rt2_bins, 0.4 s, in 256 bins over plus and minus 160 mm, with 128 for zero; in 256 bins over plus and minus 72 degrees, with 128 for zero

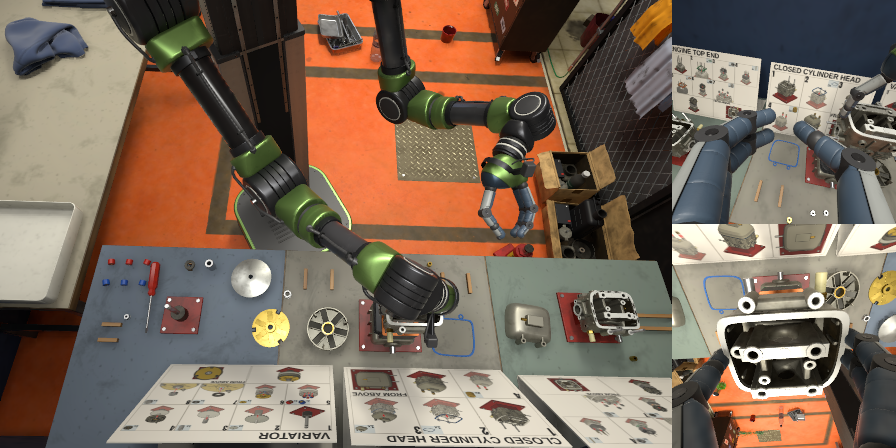R 686 -2 304, -9 3 -100, -46 -89 1, 111, tips 0 -64 146, 12 65 147, -12 64 147. L 657 223 386, 85 -33 -41, -37 -93 -1, 18, tips 0 18 146, 12 -17 147, -12 -17 146. Base. Camera 740 -253 1080, -34 23 -91, 48 88 4

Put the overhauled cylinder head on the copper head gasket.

0 128 128 111 128 128 128 60 128 129 128 128 128 128 128 128 128 128 128 128 128 128 128 219 128 128 128 128 128 128 128 128 128 128 128 128
